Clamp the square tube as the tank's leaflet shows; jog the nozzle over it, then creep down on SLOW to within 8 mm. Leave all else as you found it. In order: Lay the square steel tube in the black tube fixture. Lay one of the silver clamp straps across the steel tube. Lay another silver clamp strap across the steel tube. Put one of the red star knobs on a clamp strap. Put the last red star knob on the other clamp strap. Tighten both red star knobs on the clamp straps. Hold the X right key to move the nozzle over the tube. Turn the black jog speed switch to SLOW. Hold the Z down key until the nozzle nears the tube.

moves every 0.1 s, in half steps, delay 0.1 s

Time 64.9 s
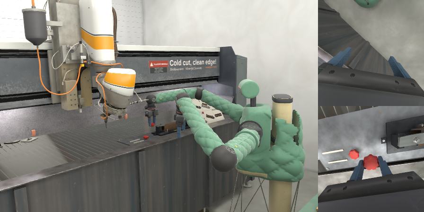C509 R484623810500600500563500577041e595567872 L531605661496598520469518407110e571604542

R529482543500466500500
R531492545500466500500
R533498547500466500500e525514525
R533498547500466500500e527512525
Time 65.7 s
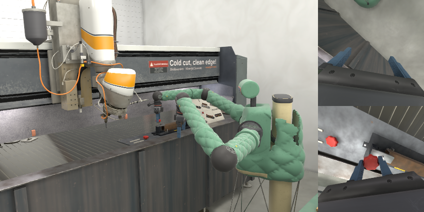C509 R498622831500600500516500599041e612572887 L532605661496598520469518407110e571604542

R527506537500488500500
R516508520
R506506506500498500500
R502506502
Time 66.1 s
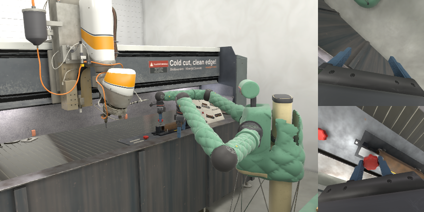C509 R501624836500600500510500600041e616574889 L531605661496598520469518407110e571604542

hold
hold
hold
hold
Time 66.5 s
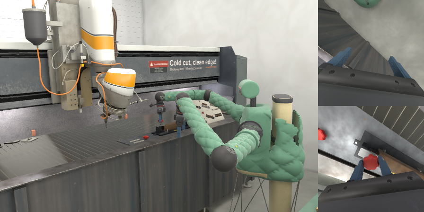C509 R501624836500600500510500600041e616574890 L531605661496598520469518407110e571604542

hold
R502500500
R502504500
R502508502
R502508502
R502508502
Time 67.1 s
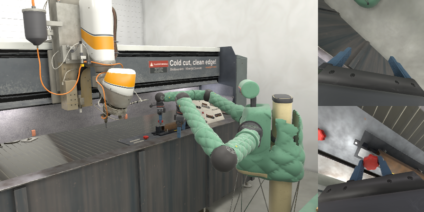C509 R501626836500600500510500600041e616575890 L531605661496598520469518407110e571604542

R502506500
R502498500
hold
hold
hold
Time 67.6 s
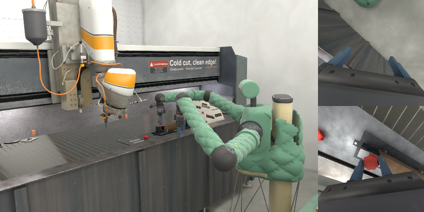C509 R501627836500600500510500600041e616575890 L531605661496598520469518407110e571604542

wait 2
R502498502500546500500
R502498502498592500500e490490492
R502498502500608500500
R502498502500610500500
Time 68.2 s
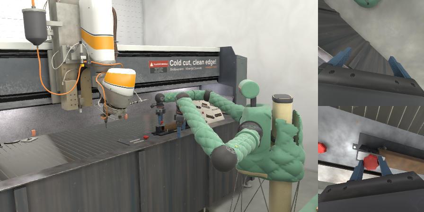C509 R501627836500600500552500585041e616573889 L532605661496598520469518407110e571604542

R502498502498608500500e496484492
R502498502500604500515
R502498502500564500500
R502498500500522500500
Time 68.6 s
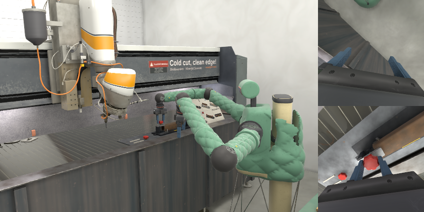C509 R501627836500600500597500526052e617570888 L531605661496598520469518407110e571604542

hold
R504492500
R502468500500498502500
R496444494500494502500
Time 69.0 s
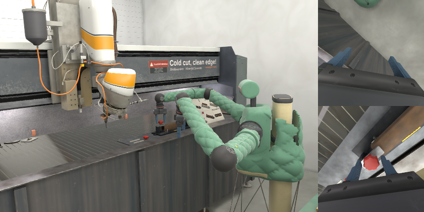C509 R501626836500600500598500522056e617569888 L531605661496598520469518407110e571604542

R481448472500482500500e465480473
R465468451500472500500e441486461
R457484445500468500500e437494459
R459494447500466500500
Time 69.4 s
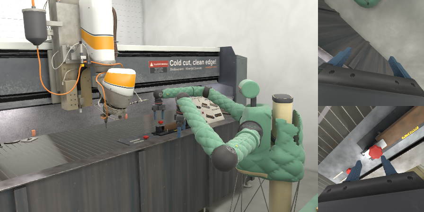C509 R495617829500600500593500536056e608565881 L532605661496598520469518407110e571604542

R465496451500464500500
R467498453498464500500
R467498455498464502500
R467502455500464502500
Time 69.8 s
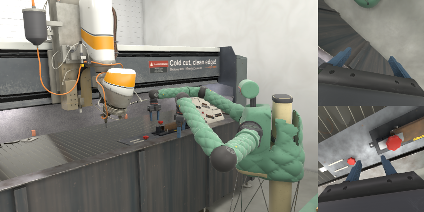C509 R486617818500600499580500560056e598566875 L531605661496598520469518407110e571604542

R469508457500466500500e449510463
R469514455500466500500e449512461
R471524459500466502500e451520465
R471534461500464502500
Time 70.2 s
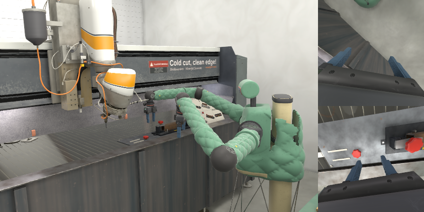C509 R479620808500600500561500579056e589568868 L531605661496598520469518407110e571604542

R471540461500466500500
R471548459500468500500
R473544463500476502500
R479534470500484502500
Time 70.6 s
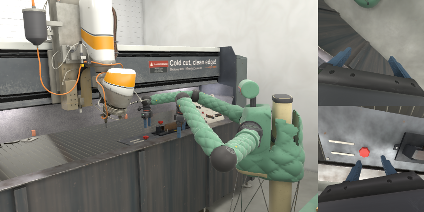C509 R472630799500600500540500592056e581574862 L531605661496598520469518407110e571604542

R490516484
R500504496500498500500
hold
hold
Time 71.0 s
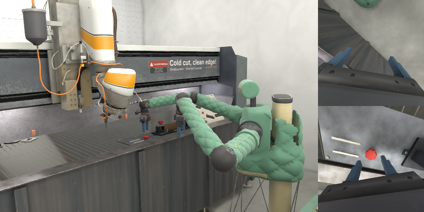C509 R469633796500600500535500594056e579575860 L531605661496598520469518407110e571604542

R502522500
R502546500e486524494
R502554500
R502548500
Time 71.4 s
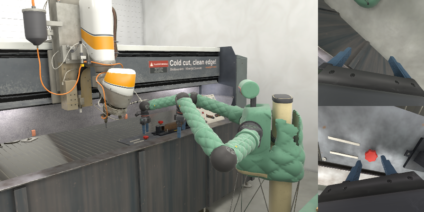C509 R469640795500600500535500594056e578578861 L531605661496598520469518407110e571604542

R504540500
R504528500
R502514500
R502502500
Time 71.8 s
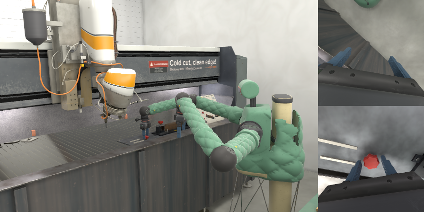C509 R469649795500600500535500594056e577582861 L531605661496598520469518407110e571604542

hold
R504496502500500500460
R502496502498500500460
R502498502498500500460
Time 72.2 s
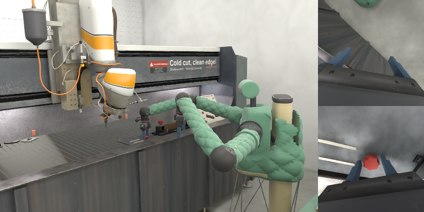C509 R469649795500600500535500594044e577582862 L531605661496598520469518407110e571604542

R502498500500500500460
R504498500500500500490
R504498500500500502490
R502498502500500502490
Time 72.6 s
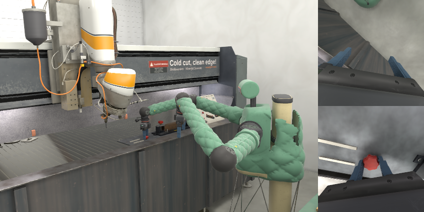C509 R469649795500600499535501594042e578582862 L531605661496598520469518407110e571604542

hold
hold
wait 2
R502470500 L503492534500496500460
R502440500 L504486570498490500460
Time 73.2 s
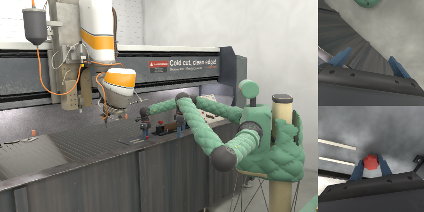C509 R469648795500600500535500594042e578582862 L531605661496598520469518406110e568603544

R502416502e494466482 L504482594498486498460
R504408504e496460480 L504482602498484498460
R508394506 L506482606498482498475
R516402514 L506480604498482498500e410466592
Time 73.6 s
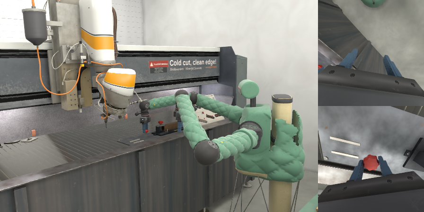C509 R469630795500600499535501594042e580572860 L531602682496598518480516403062e546597561

R537426535 L506480606498480498500
R559458559 L506480606498478498500
R570482574 L506482606498478498500
R572492578500498498500e559506555 L506482606498478498500
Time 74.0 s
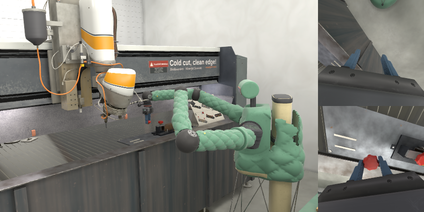C509 R478617805499600499535501594042e591569870 L532599705495599515496514401062e529588584

R574496578e563506553 L504482606498476498500
R574496574e563510551 L504482602500476498500
R574496576 L506482604498474498500
R574496576 L506480604498474498500e464462611
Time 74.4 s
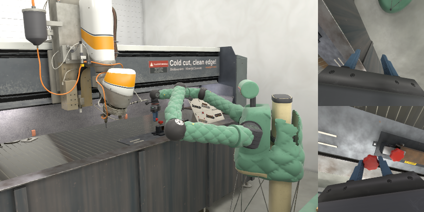C509 R494617822500600500534500594042e608569883 L532595728495599512515513402062e518579607

R574498578 L504482606498474498500e472462611
R574496578 L502482606498474498500
R572496574 L500486602498474498500
R572496574e571518536 L496490604498474498500
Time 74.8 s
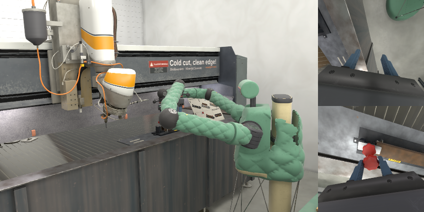C509 R510617839500600499534501594042e627574894 L532592752495600508534509407062e513570632

R572496572e571516532 L490496600500476498500
R572494572e569522530 L484500598500476498500
R572496572e569528528 L478506598498474496500
R570496572e570526524 L474512597498476498500
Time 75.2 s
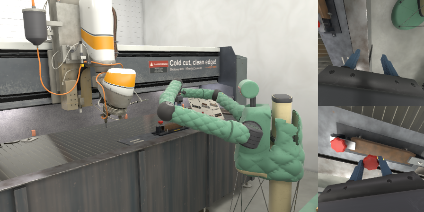C509 R526617856500600499534501594042e646578902 L530592775496600505552506415062e512565654

R572496574 L466518595498476498500
R574494574 L462522591500476498500
R572496572502498500500 L458528587500478498500
R572496572 L456530587500478498500e506516594
